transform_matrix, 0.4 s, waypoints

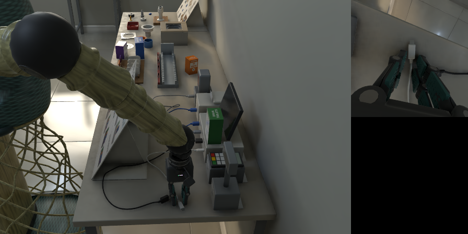R 671 -392 19, 0 -5 -100, -100 -7 0, 23. Base. Camera 612 -1123 853, 5 82 -58, 100 -5 1
matrix: 0.075 -0.997 0.003 0.671 -0.996 -0.075 -0.046 -0.392 0.046 0.000 -0.999 0.019; gripper: 0.023
base: 0.000 0.000 0.000

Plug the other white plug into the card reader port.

matrix: 0.075 -0.997 0.006 0.671 -0.996 -0.075 -0.046 -0.392 0.046 -0.002 -0.999 0.018; gripper: 0.008
